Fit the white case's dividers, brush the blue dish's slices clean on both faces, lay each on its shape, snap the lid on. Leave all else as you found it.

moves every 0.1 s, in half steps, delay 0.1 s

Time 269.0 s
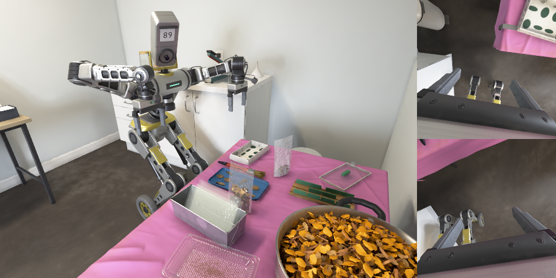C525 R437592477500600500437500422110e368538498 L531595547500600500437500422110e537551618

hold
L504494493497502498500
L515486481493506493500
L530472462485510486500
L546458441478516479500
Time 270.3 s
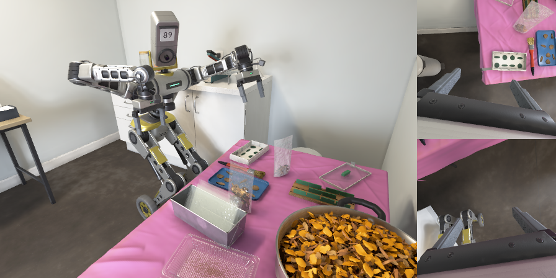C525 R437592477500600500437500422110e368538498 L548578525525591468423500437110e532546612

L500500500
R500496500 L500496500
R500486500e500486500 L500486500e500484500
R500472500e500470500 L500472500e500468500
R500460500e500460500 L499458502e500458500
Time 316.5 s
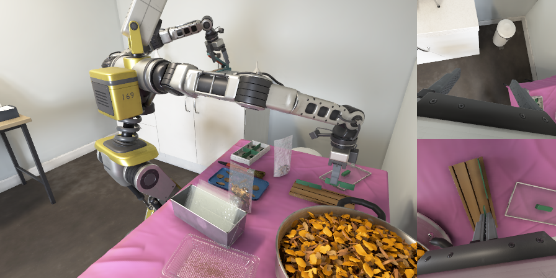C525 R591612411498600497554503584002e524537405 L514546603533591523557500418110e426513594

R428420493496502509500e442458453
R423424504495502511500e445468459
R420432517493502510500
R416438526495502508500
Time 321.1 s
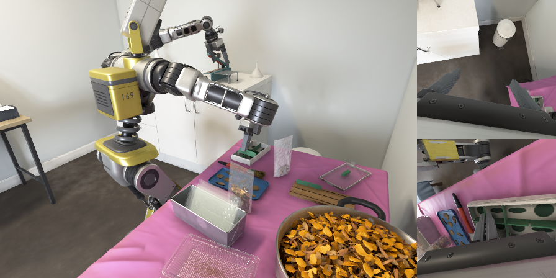C525 R532624483472590466558545569002e537560432 L513545603533591523557500418110e426513594

R503506502510500492500
R501506498519500486500
R499506497526500479500
R499506497529500478500
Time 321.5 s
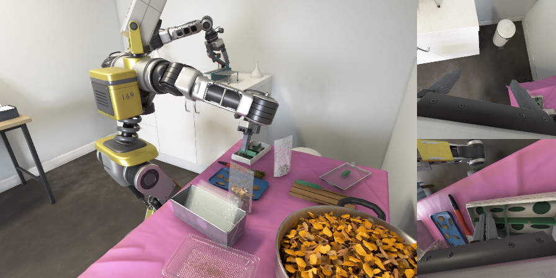C525 R532624483482596477561529573002e535557425 L513546603533591523557500418110e426513594

R498506496529500478500
R498504496527500477500
R498502496525500480500
R497504498517502489500
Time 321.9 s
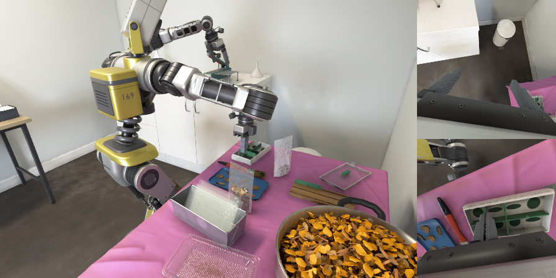C525 R531624483499600497564503577002e531549415 L514546603533591523557500418110e426513594

hold
R498504499
hold
hold
R500510500
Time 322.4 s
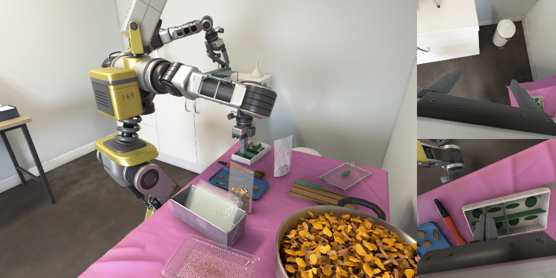C525 R531625483500600500565500576002e530548414 L514546603533591523557500418110e426513594

R500516500
R500520500
R500518500
R500514500
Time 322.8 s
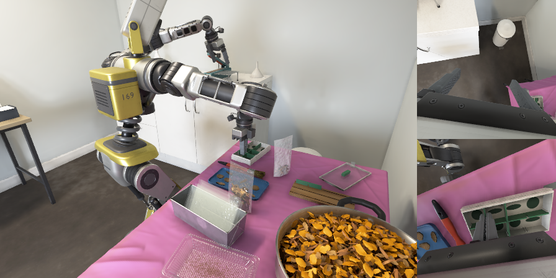C525 R531627483500600500565500576002e531549414 L513545603533591523557500418110e426513594

hold
hold
R498506499500498500511
R498500499
R500498500
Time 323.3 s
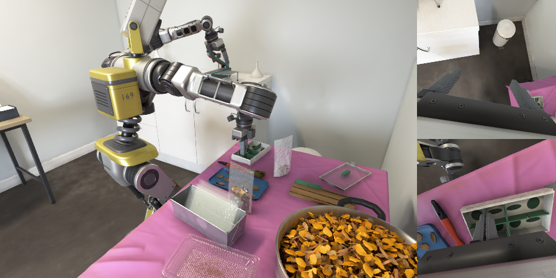C525 R531627482500600500564500577013e531549414 L514546603533591523557500418110e426513594

hold
hold
hold
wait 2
R500484500
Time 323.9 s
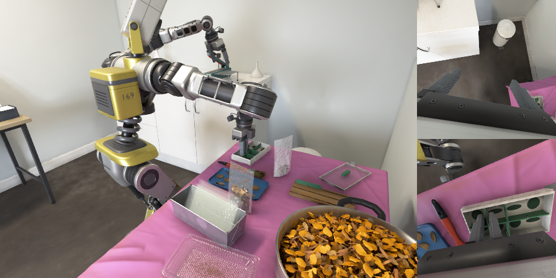C525 R531627482500600500564500577013e531548414 L514546603533591523557500418110e426513594

R500464500
R502438497
R507416493500498500503
R513406484
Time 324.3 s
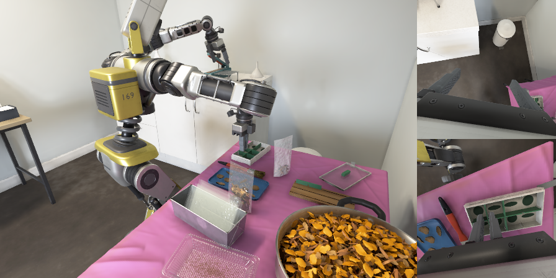C525 R532616482500600500564500577013e529543411 L514546603533591523557500418110e426513594

R519404474499496502500
R530406462
R539414451500496500500
R547426442
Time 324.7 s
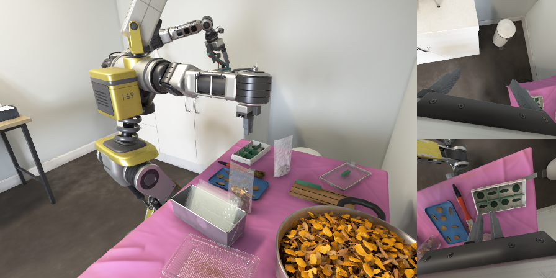C525 R537595475500600500562500578016e522533404 L514546603533591523557500418110e426513594

R554440435500496500500e457470467
R560456427
R563470422499498502500
R565486419497496501500
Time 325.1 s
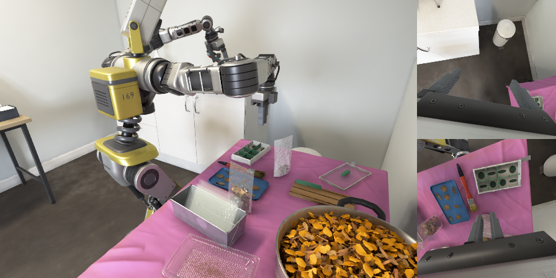C525 R549583460500600500560500580016e513526397 L514546603533591523557500418110e426513594

R568502418498496499500
R564522420501496498500
R562538424
R558554430498496499500
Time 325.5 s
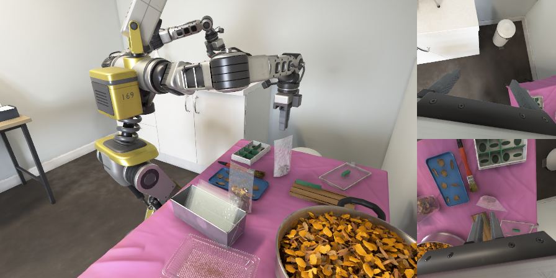C525 R563585442500600501558500582016e509524395 L514546603533591523557500418110e426513594

R551570440
R542584451498496499500
R532592461
R521596475500496500500
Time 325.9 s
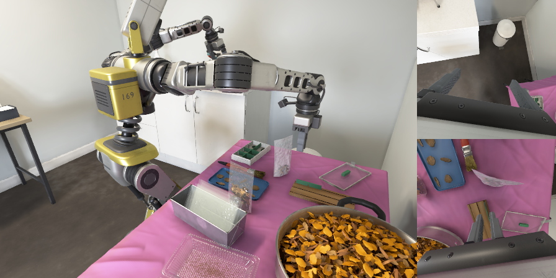C525 R574601430500600500556500583016e514527398 L514546603533591523557500418110e426513594

R512592486
R506574494
R504550498499498497500
R501524498
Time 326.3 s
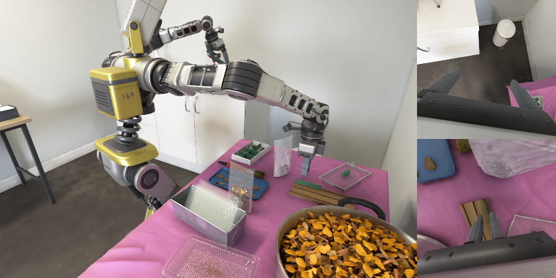C525 R577619427499600500554500584016e518531401 L514546603533591523557500418110e426513594

hold
R499500502
hold
R500502500
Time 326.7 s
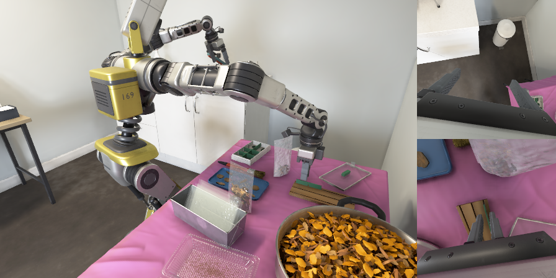C525 R576621427500600500554500584016e518531401 L514546603533591523557500418110e426513594

R498510499
R498522499
R500528500
R500526500
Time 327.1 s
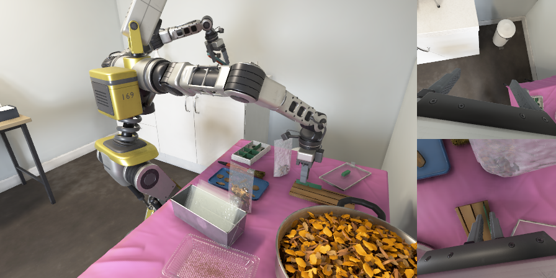C525 R576625426500600500554500584016e520533402 L514546603533591523557500418110e426513594

R500514500
hold
hold
R500500500500500500484
hold
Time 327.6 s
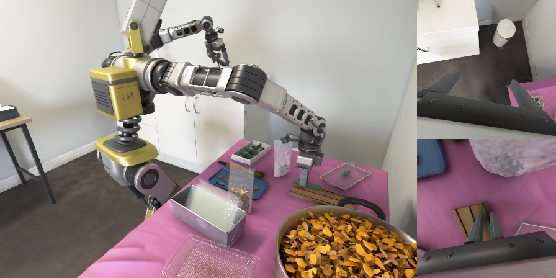C525 R576627426500600500554500584016e520533402 L514546603533591523557500418110e426513594

hold
hold
hold
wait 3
R500484500
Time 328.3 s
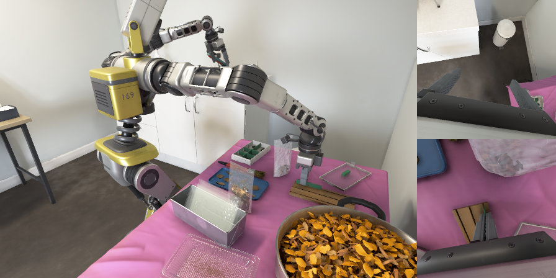C525 R576627426500600500554500584002e520533402 L514546603533591523557500418110e426513594

R502468501
R512454508
R527448518
R542442535499500502500
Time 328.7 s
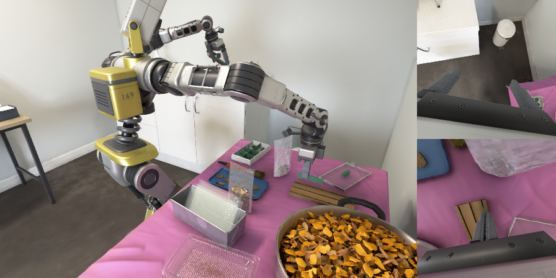C525 R579617428500600500554500584002e519532401 L514546603533591523557500418110e426513594

R551442553
R548444570498500503500
R537448579498502503500
R524456587495502504500
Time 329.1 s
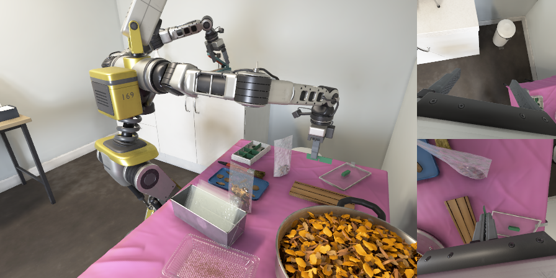C525 R589605443498600499554502584002e527539409 L514546603533591523557501418110e426513594

R511462593495500504500
R497470599496502507500
R489476598496502507500
R479484598493502507500e532514564
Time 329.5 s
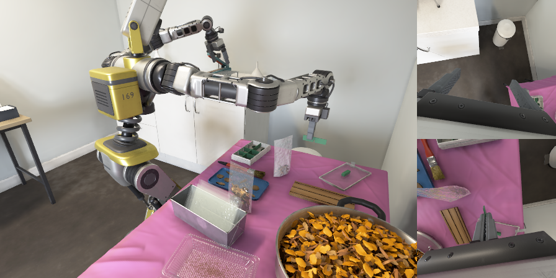C525 R589598464493600495555508583002e536546422 L514546603533591523557501418110e426513594

R470490597493502507500
R459498595493502510500
R451506590492504512500
R442514584492504512500
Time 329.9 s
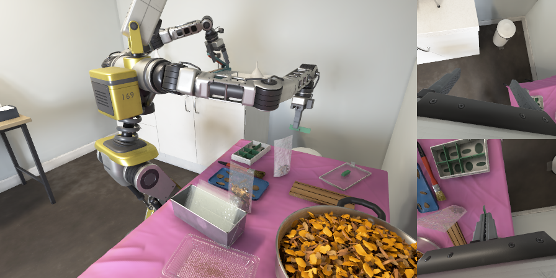C525 R581597485486598489556517581002e541549436 L514546603533591523557501418110e426513594

R433522576491504513500
R425530563488504514500
R418538552488504514500
R416548533490504515500e498522521
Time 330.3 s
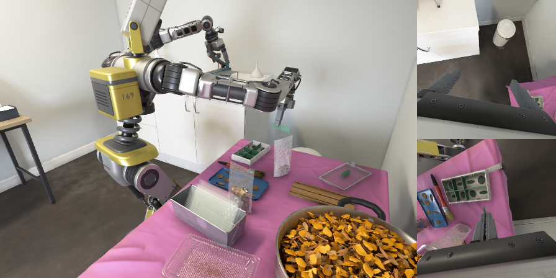C525 R564603500476595482556529578002e542555446 L514546603533591523557501418110e426513594

R414554515489504517500
R422552499487506516500
R436548489488504514500
R462540489493502510500
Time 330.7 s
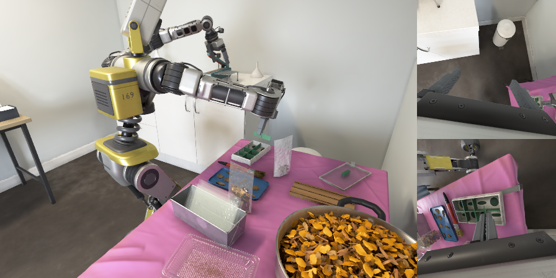C525 R547615500465590474555542573002e541560447 L514546603533591523557500418110e426513594

R483530493
R495516497
hold
hold
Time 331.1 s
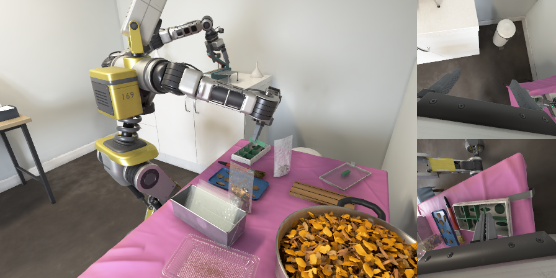C525 R545619499463589474554544572002e540562447 L514546603533591523557500418110e426513594

hold
R500504500
R500508500
R500510500
R500508500
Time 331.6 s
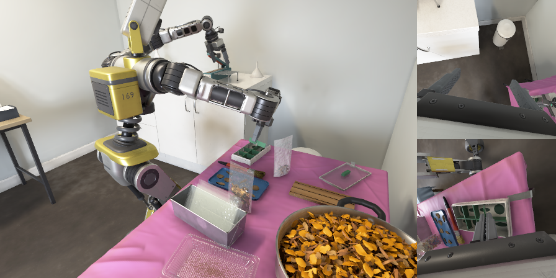C525 R545620499463589474554544572002e540562447 L514546603533591523557500418110e426513594

R501504498498500499500
R504504498498500496500
R503504499494502494500
R500506500492502490500
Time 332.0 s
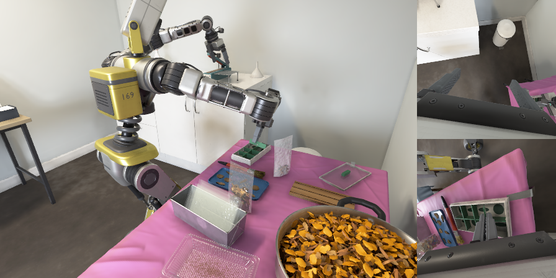C525 R546621499465589472556544571002e540562447 L514546603533591523557500418110e426513594

R500508500490500489500
R500508500492500490500
R500508500
R500510500
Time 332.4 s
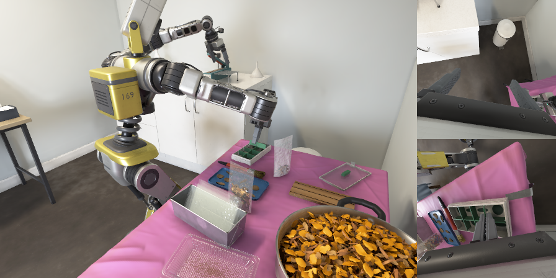C525 R546623499471590467559544568002e540563449 L514546603533591523557500418110e426513594

R502510501
hold
R502506504
R504506505
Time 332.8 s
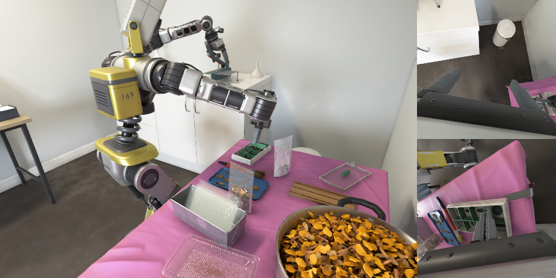C525 R546623499472590466559544568002e540563450 L513545603533591523557500418110e426513594

R504506505506500499500
R502506501512500493500
R500506500519500486500
R499506497525500480500
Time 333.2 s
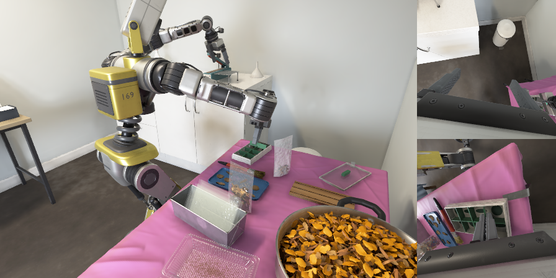C525 R546624500477593473561535571002e540562446 L513546603533591523557500418110e426513594

R498506496527500477500
R498504496527500477500
R498504496529500478500
R498502496525500480500
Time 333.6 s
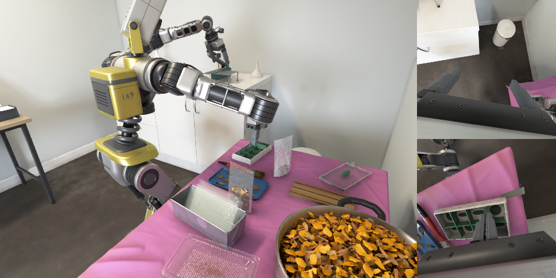C525 R546624499495600493565509575002e538559432 L514546603533591523557500418110e426513594

R497504498515500488500
hold
R500504500
hold
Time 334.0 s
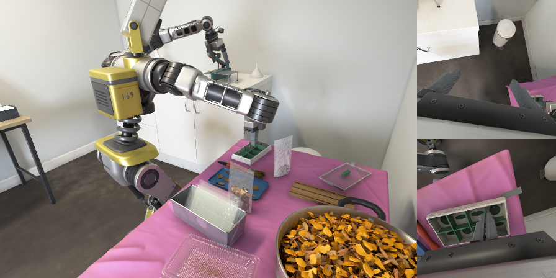C525 R546625499500600500565500576002e537557428 L514546603533591523557500418110e426513594

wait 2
R500510500
R500516500
R500520500
R500520500
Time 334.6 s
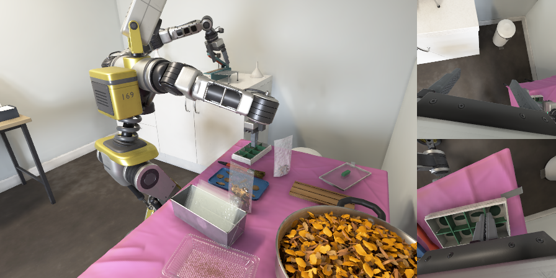C525 R546626499500600500565500576002e536558429 L514546603533591523557500418110e426513594

R500514500
hold
hold
R500508500500500500511
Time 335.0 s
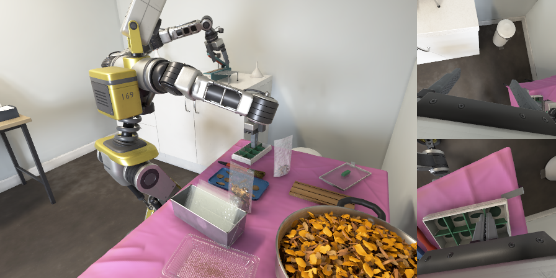C525 R546627499500600500565500576002e536558429 L513545603533591523557500418110e426513594

R500500500
hold
hold
R500498500
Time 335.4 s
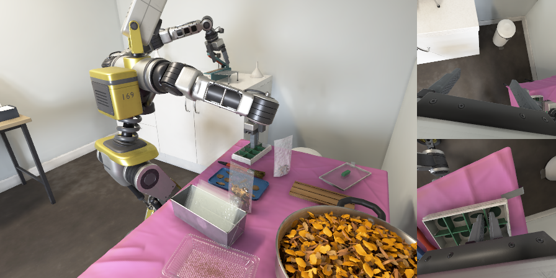C525 R546627499500600500565500576013e536558429 L514546603533591523557500418110e426513594

hold
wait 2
R500484500
R500466500500504500500
R499446502500528500500
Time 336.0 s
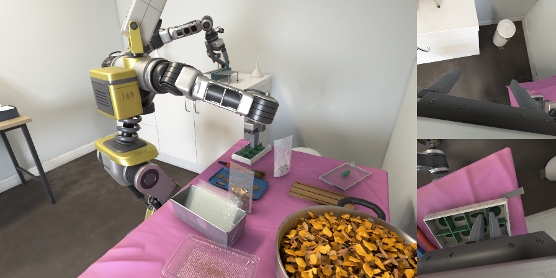C525 R546624499500600500566500575013e537557428 L514546603533591523557500418110e426513594

R496428502499554502500
R494412506500574500500e507472500
R493404510500586500527
R490400512499590502500
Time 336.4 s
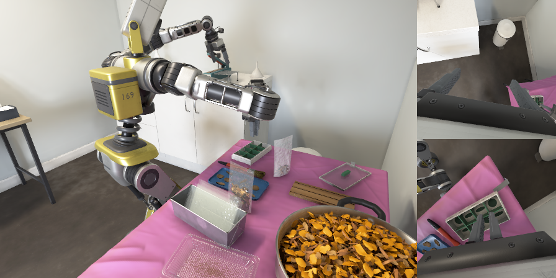C525 R545607500501600500592499540013e538552428 L514546603533591523557500418110e426513594

R488400514501590503500
R490404512500586500500
R490414512500580500500
R493438510500560500500
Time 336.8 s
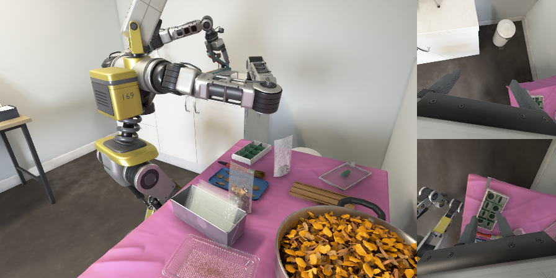C525 R542585503500600500597500475040e540549434 L514546603533591523557500418110e426513594

R497462505499538502500e506484516
R498482503499518502500e503486502
Re501494498
hold
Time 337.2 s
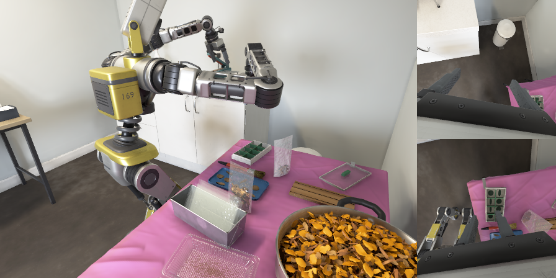C525 R541578504500600500587500452040e541546436 L514546603533591523557501418110e426513594

hold
B500500501
B503500510
B508500525
L499502504 B513501542
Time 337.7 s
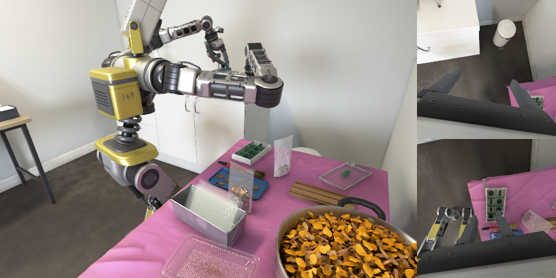C525 R542578507500600500589500454040e544546441 L512545605533591524559501419110e423513595

R499502504 B517501555
R498500503 B519501562
L498500499 B519501562
L498500499 B518501556
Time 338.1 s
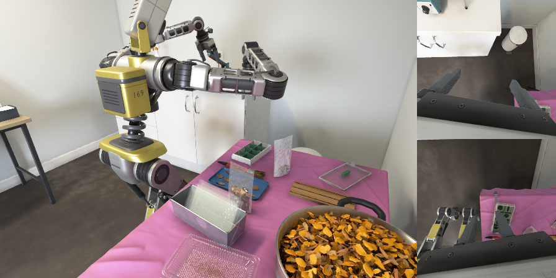C525 R541578533500600500595500469040e555546470 L495546625528591529572500430110e408513600

B514500545
B509500529
L502498497 B504500511
R502500497 L505498496 B509500493
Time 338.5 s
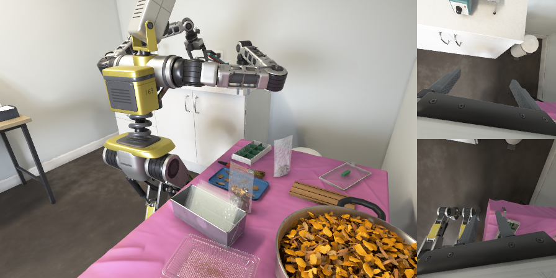C525 R538578552500600500598500481040e559546487 L481546637524591532579500439110e400513601

R502500497 B523500477
B539499464
R502504504 B548498457
L503502502 B550498455
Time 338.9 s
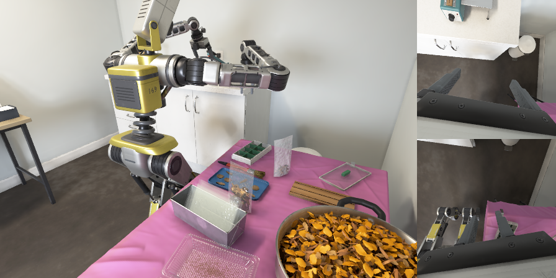C525 R547578553500600500596500473040e564546486 L498545643527591530574500433110e418513616

B545498459
B534499469
B518500484
L494498498 B503500493
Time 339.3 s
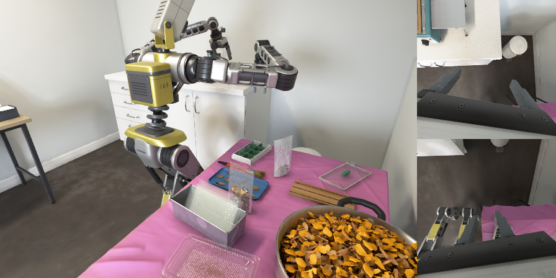C525 R562579555500600500593500463040e570546487 L523546650530592527566501425110e437513630

B494500488
R498498499 B490500476
R501500498 L502500497 B489500463
R501500498 L502500497 B487500451
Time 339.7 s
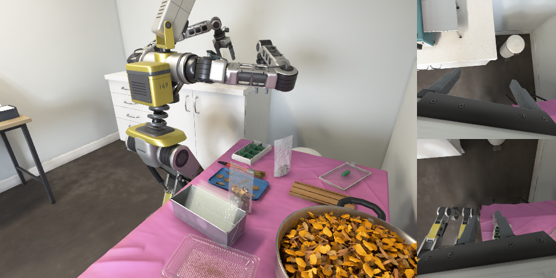C525 R562578547500600500591500458040e565546476 L527546644531591525562500422110e442513628

B484501442
L501498498 B482502435
R499500497 B480502430
B479501426
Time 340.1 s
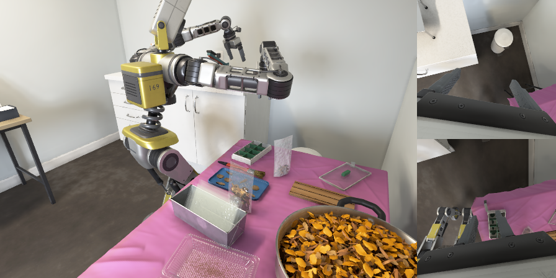C525 R559578519500600500581500442040e548546447 L544546620536591519547500412110e457513621

L501500498 B479501425
B480502427
B481502430
L499500502 B482501435
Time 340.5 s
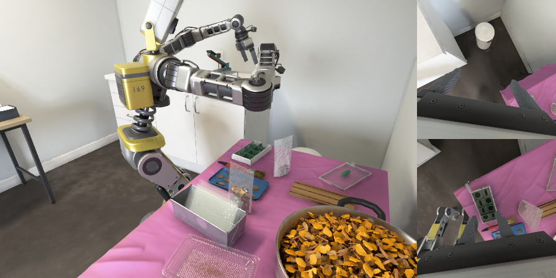C525 R549578486500600500566500425040e522546419 L557546588539591511526501403110e473513608

B484500443
B486500453
R501500503 L499500504 B489501463
B493501475
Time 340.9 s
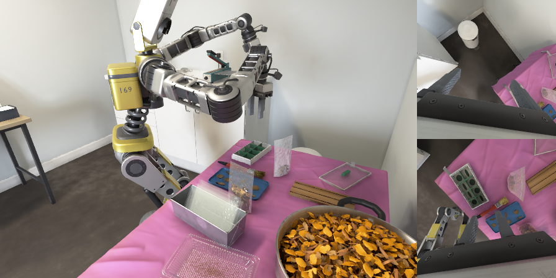C525 R537578464500600500553500415040e501546404 L562546564540591504509501400110e481513599

B497500488
R502500504 L501502503
hold
hold
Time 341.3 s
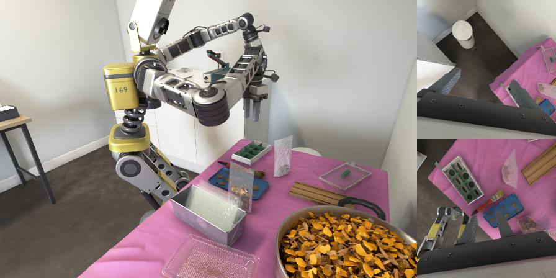C525 R534578461500600500550500413040e499546402 L562546559540591503506501400110e482513598

hold
hold
B500500497
B501500490
